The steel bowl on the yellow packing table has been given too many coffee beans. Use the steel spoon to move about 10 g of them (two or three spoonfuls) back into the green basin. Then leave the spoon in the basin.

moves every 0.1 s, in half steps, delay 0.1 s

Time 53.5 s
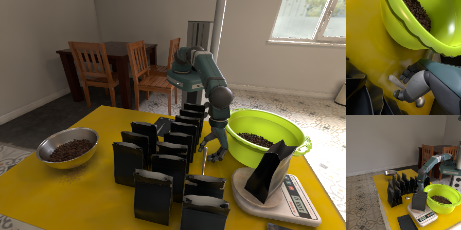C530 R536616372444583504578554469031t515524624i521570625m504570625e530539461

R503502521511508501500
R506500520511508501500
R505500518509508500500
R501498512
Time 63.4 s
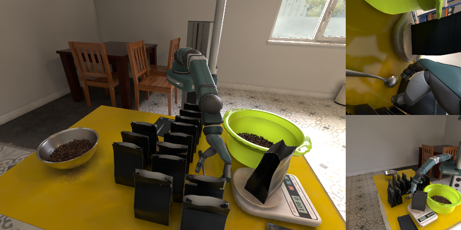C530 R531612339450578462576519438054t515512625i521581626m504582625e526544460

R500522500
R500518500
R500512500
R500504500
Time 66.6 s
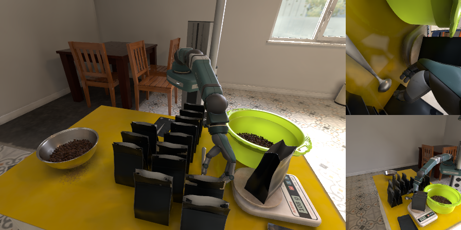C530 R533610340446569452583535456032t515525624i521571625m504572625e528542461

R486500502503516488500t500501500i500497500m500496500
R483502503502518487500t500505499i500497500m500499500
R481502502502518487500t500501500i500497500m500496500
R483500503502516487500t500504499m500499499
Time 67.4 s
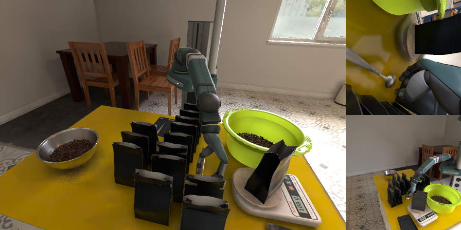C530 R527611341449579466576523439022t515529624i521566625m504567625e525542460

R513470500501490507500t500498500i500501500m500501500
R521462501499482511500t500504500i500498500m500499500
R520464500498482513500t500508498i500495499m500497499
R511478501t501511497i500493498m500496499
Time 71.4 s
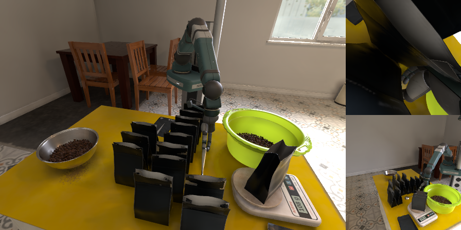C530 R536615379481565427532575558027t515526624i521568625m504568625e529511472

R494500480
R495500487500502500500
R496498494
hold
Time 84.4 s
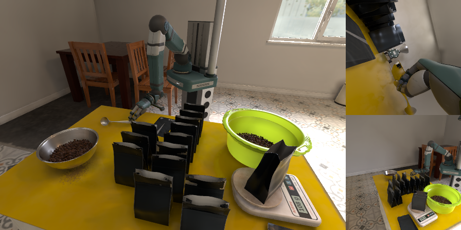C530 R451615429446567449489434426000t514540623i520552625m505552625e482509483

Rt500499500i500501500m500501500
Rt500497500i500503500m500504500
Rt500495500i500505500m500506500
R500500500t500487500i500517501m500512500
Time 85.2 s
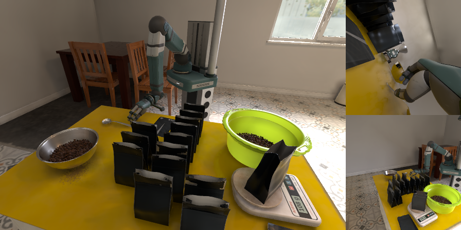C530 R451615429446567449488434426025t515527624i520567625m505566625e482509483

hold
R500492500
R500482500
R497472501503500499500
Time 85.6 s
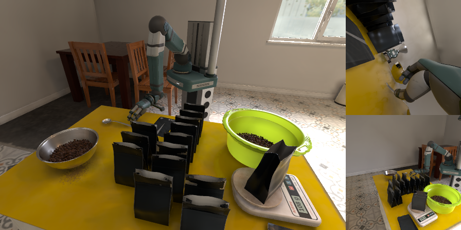C530 R451614429446567449488434426025t515527624i521567625m505566625e483507484

R494466499508500497500
R487468500516502494500
R479472501525502490500
R475472501531502486500
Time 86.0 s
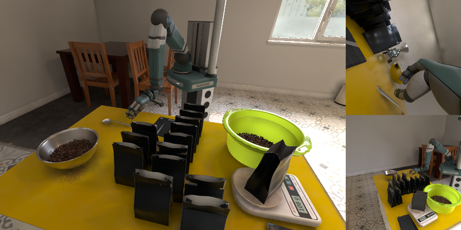C530 R449608429447572455486441421025t515527624i521567625m505566625e486496492

R473470501534502485500
R473470501534502485500
R473472501536502486500
R475478501536500484500
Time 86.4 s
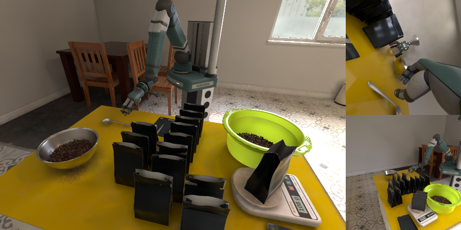C530 R444602429455586475479463409025t515527624i521567625m505566625e492486503

R478486500535500483500
R479496499533500482500
R480502500533498482500
R480504500535498483500
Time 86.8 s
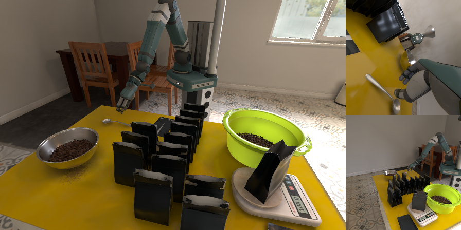C530 R439600430466594498477489403025t515527624i521567625m505566625e492484506

R480504500533498482500
R483506499534498481500
R483506499534496481500
R480508500531496481500
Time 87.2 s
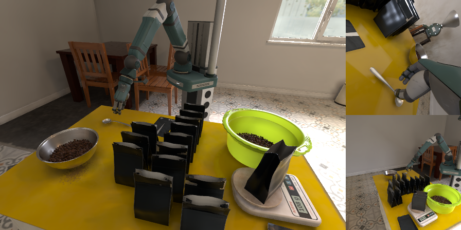C530 R436601431478595521479517404025t515527624i521567625m505566625e488488502

R480508500531496481500
R483508499529496481500
R485506499526498482500
R488504501519498487500
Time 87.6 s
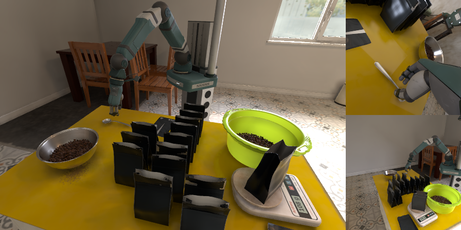C530 R432603431492590543487542410025t515527624i521567625m505566625e482496495

R493502501512498493500
hold
R499500502503500499500
hold
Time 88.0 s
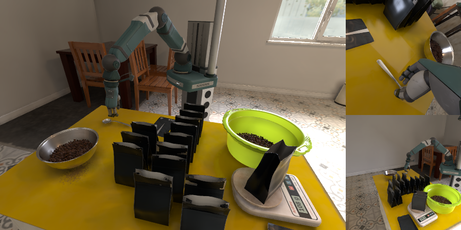C530 R432603431495588548489547413025t515527624i521567625m505566625e480499493

R500500500500500500500
R500502500
R501514498500504500500
R500528496498508499500
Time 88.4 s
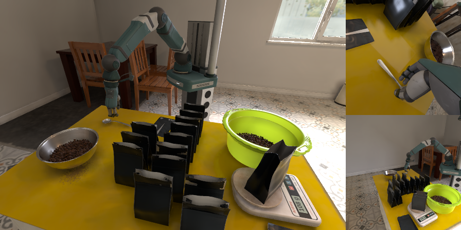C530 R432604431495587548489548413025t515527624i521567625m505566625e480500493

R498536495498510499500
R500538496498510499500
R499530497
R501518498500504500500
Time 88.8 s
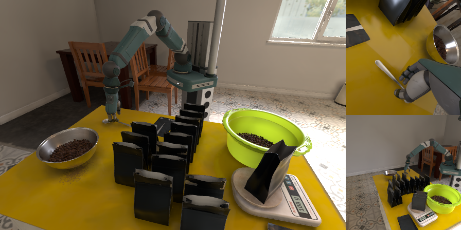C530 R432611430499588548483547413025t515527624i521567625m505566625e478503490

hold
R500502500
R500500500500500500500
hold
R500500500
R500504500
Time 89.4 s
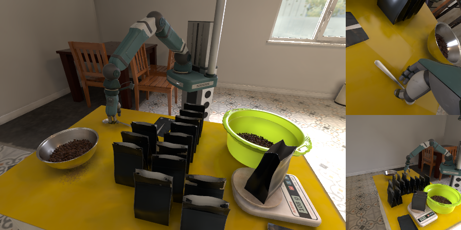C530 R432612430500588548483547413025t515527624i521567625m505566625e478504490

R500508500
R500510500
R500510500
R500510500
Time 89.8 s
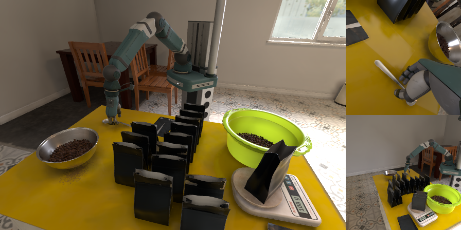C530 R432614430500588548483547413025t515527624i521567625m505566625e477505489

R500512500
R500512500
R500510500
R500506500
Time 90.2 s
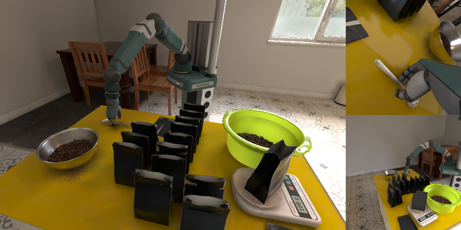C530 R432617430500588548483547413025t515527624i521567625m505566625e477506489

R500506500
R500506500
R500504500
R499506502
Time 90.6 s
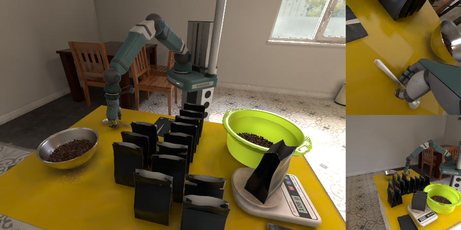C530 R432618430500588548482547413024t515527624i521566625m505566625e477506488

R499508502
R501508503
R499500502i500503501
Ri500504501
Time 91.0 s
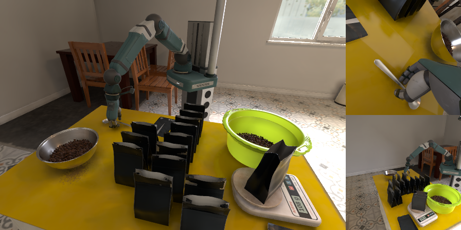C530 R432618430500588548482547413023t515527624i521565625m505566625e477507488

R499500502i500504501
Ri500504501
Ri500505501
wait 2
R499500502
R499498502500502500500t500503500i500498501m500496500
Ri500497500
Rt500503500i500495500m500496500
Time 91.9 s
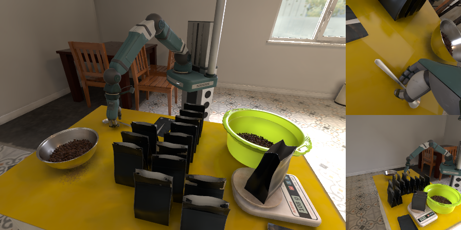C530 R432617430500588548482547414020t515529624i521565626m505563625e477506489

Rt500503501i500494500m500496501
Ri500495500m500496500
Rt500504500i500494500m500495500
Rt500505500i500494500m500494500
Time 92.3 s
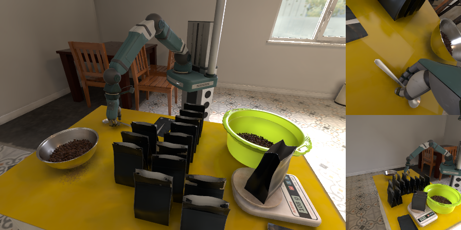C530 R432617430500588548482547414011t515532625i521558626m505559625e477506489

Rt500506500i500494500
Ri500494500m500495500
Rt500503500m500495500
Rt500505498i500496498m500499499
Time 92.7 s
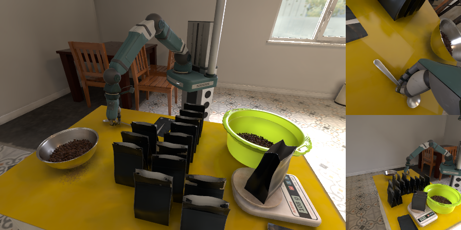C530 R432617430500588548482547414002t515536625i521553626m505553626e477506489

Rt501511496i499493497m500498498
Rt501516494i499491496m500498498
Ri499493497m500497498
Ri499491497m500495498
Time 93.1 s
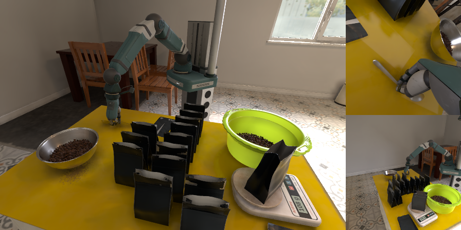C530 R432617430500588548482547414000t515539624i521551625m504553625e477506489

hold
Ri499491496
hold
hold
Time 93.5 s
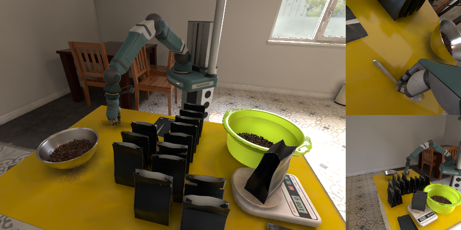C530 R432617430500588548482547414000t515539624i521551625m504552625e477506489

R500494500
R500484500
R499466497497504501500
R496448494495510502500
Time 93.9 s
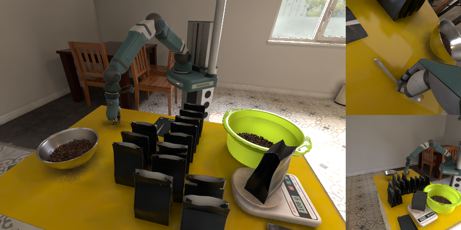C530 R432615430500588547482547413000t515539624i520551625m504552625e477504490

R493424488490518502500
R491404482487524505500
R490402480483528503500
R487412481484532501500
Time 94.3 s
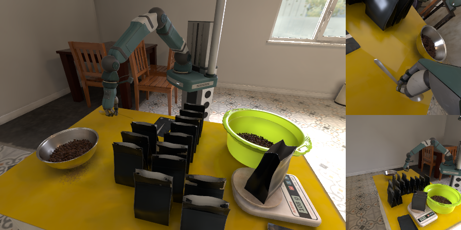C530 R430598427504592539468539413000t515539624i520551625m504552625e481496495

R487436481485534499500
R486456482484536497500
R485470484484536497500
R487480485485536495500
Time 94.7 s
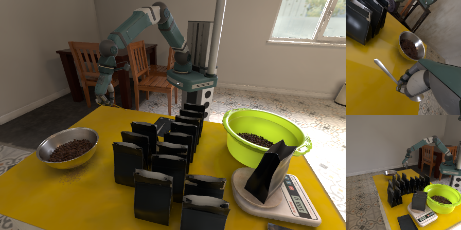C530 R428586422514596526447529421000t515539624i520551625m504552625e483493499

R487486485485534495500
R487486485485534495500
R488486488485534495500
R489484486483534494500
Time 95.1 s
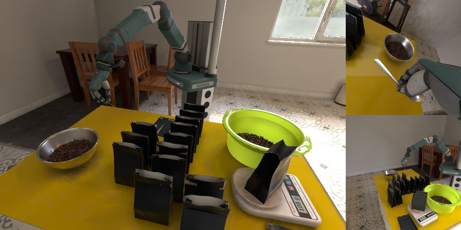C530 R426582418523597511429524434000t515539624i520551625m504552625e483492499

R487484485484534492500
R486486487484534492500
R486488487484534492500
R488486488482534491500
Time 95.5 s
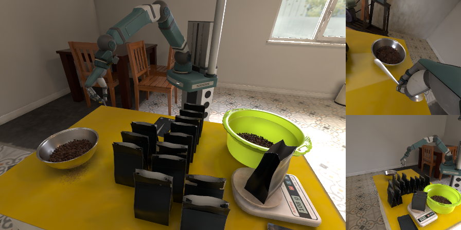C530 R423579414529595490414521454000t515539624i520551625m504552625e483492500

R489484486482534491500
R488486488482532491500
R488488488482532491500
R489488486482532491500
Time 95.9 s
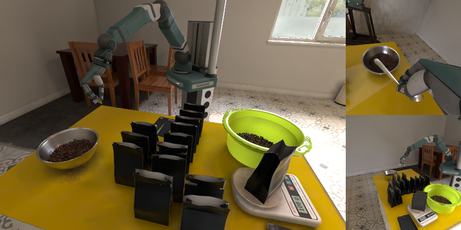C530 R421576411530591473407522471000t515539624i520551625m504552625e483491501

R489486486480532491500
R489486486480532491500
R489486486481532489500
R489486486481530489500
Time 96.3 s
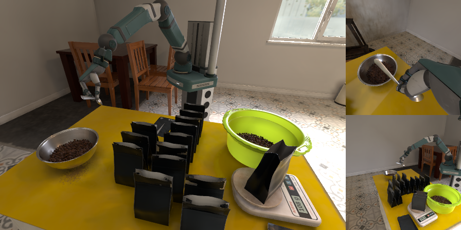C530 R419573407528584453404526490000t515539624i520551625m504552625e484490501

R489486486478530490500
R491488487479530488500
R492488485479530488500
R490488484477530487500
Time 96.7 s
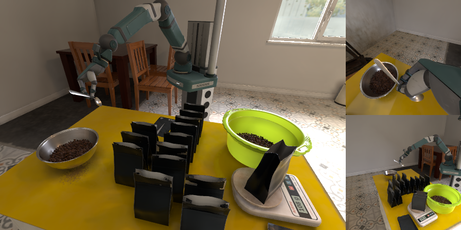C530 R416570402521571433407536508000t515539624i520551625m504552625e484490501

R490488484477528487500
R490488484477528487500
R492488485478528485500
R491488487480524486500
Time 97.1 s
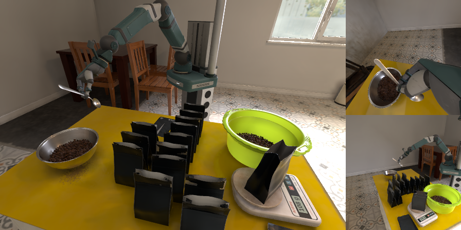C530 R414567399514559420413546519000t515539624i520551625m504552625e484491501

R493490488483518490500
R495494491488514492500
hold
hold
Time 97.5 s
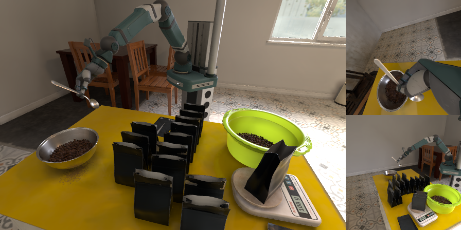C530 R412565396507549413420555525000t515539624i520551625m504552625e484491500

hold
R495500487499498502500
R489502468496498505500i500493497m500495497
R481506442495496506500
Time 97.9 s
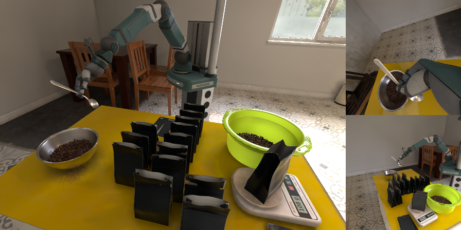C530 R412565394507549413419554524000t515539624i521551625m504552625e483493498

R474506424491494509500
R471506413490492511500
R468508409490492513500
R465512410487494514500
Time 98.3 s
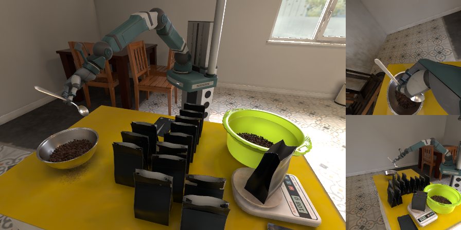C530 R406566375508544410414549516000t515539624i521551625m504552625e478507488

R463520416484496515500
R458532429481498517500
R456544444477498520500
R463540462479500517500
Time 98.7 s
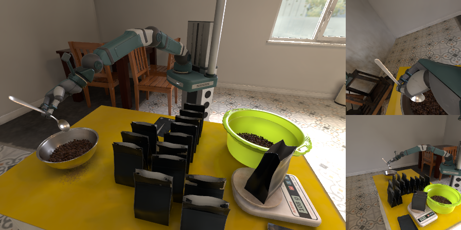C530 R397572359506533406409540508000t515539624i521551625m504552624e472529478

R475528479486502511500
R486514493492500507500
R494504499496500503500
R497500501
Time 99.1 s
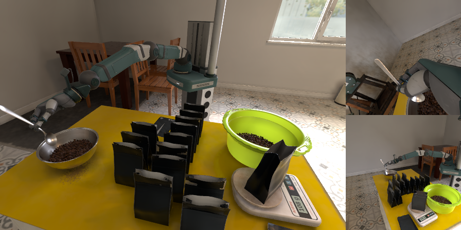C530 R394576356505527404407535505000t515539624i521551625m504552624e470538476

hold
R499502502
R500512500498500499500t501514495i499491497
R503524499
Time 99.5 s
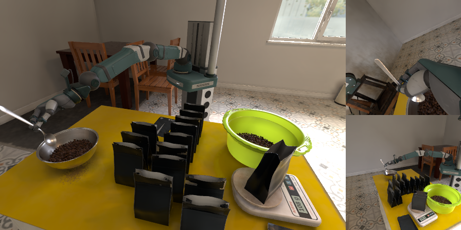C530 R394577356504526404407536505000t515539624i521551625m504552624e470538476

R506542501500500496500
R508554502
R508556502500502496500
R508554502500500496500
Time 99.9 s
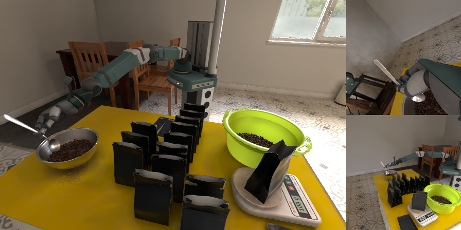C530 R395586356505526404408538506000t515539624i521551625m504552624e470542476

R508546502
R508538502
R509534504499500497500
R509532504500502496500
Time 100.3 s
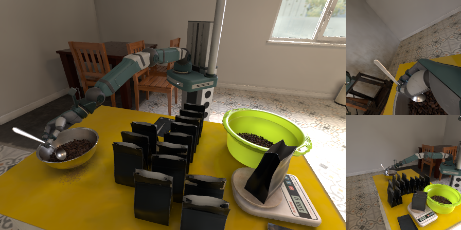C530 R397596357505526403408540506000t515539624i521551626m504552624e470545475

R507526503498504490500
R507518503497506483500
R506512505496512476500t501515495i499491496m500497499
R508508506495514469500
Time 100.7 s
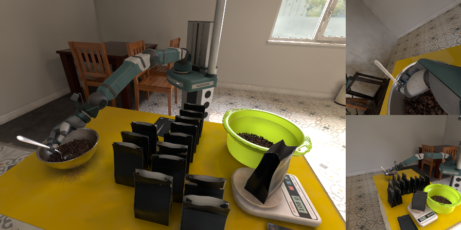C530 R399600358503523403414550510000t516538624i521551625m504552624e471545475

R508506506496516467500
R508506506496518467500
R506504507496520467500
R506502507498520466500
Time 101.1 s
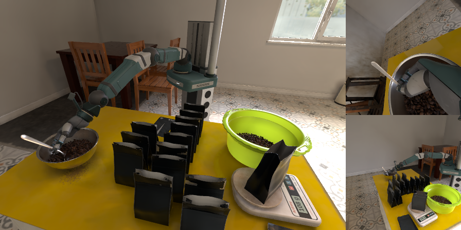C530 R400601359496520402428568517000t515539624i522550625m504553625e472543474

R505498509502520468500
R506496512502520468500m501494497
R504496511499522469500
R504496511497524470500
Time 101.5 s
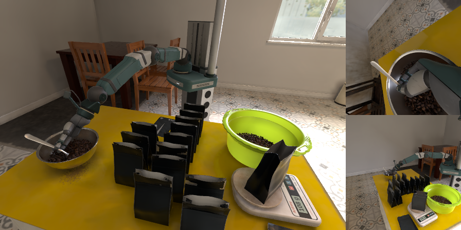C530 R400601361485523404453584527000t515539624i522550625m504553625e472542474

R503496508492526474500
R506492507487526476500
R510490507483526479500
R514484507481524480500
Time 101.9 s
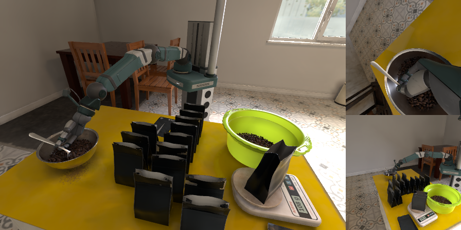C530 R401600363473520406472592527000t515539624i522550625m504553625e473538474

R516482508480522482500
R516480508481520484500
R514466504485514489500
R511448501493508492500
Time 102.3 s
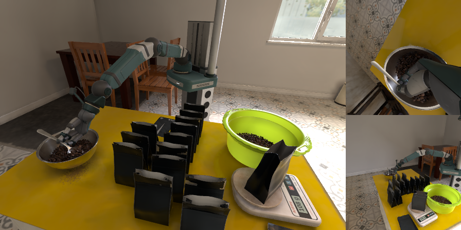C530 R403596364460511409488598517000t515539624i522550625m504553625e476529476

R508426497499504493500
R506414496501502494500
R506416496503502495500
R506426496503502495500
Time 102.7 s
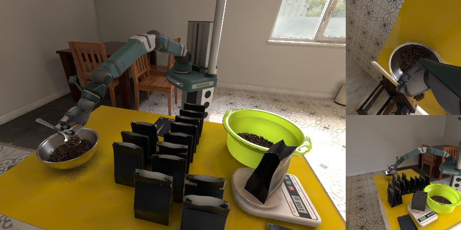C530 R405578364457512410494598516000t515539624i522550625m504553625e478522478

R504448497
R503470499
R501486498
hold
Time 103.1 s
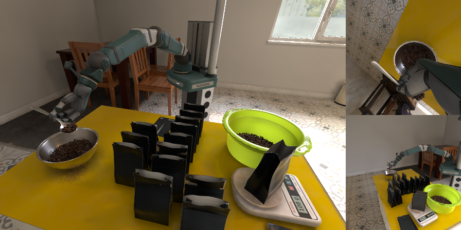C530 R406570364457513411495598517000t515539624i522550625m504553625e478520478

R500500500
hold
hold
hold
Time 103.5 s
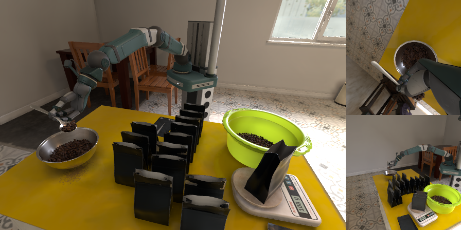C530 R406570363457513411495598517000t515539624i522550625m504553625e478520478

R519500502500498500500t503515494
R544498505500496500500
R578496508500492500500
R604498510500488500500t502514495
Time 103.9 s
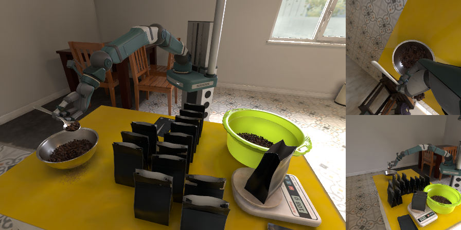C530 R412570364459513410495599516000t516539624i522550625m504553625e483512480

R619498510502484501500
R627496512503484499500
R630496511503482499500
R630496511502482501500
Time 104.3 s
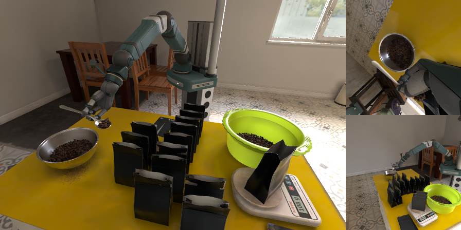C530 R441569367471513405492598516000t515539624i522550625m504553625e494499485

R630496511500482500500
R633496510500480500500
R633498510502480501500
R631498509502480501500
